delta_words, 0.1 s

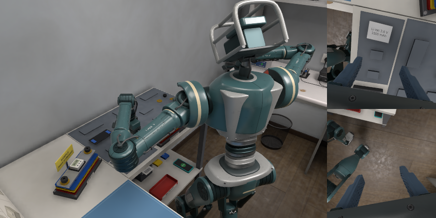R 412 660 1225, 0 100 0, 24 0 97, 69. L -146 747 909, 0 100 0, -75 0 67, 73. Base. Camera 849, 1 54 84, 100 -2 0

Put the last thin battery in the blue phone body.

R right 0 L left 17 down 21 near 39 tipaway 0 B500500500
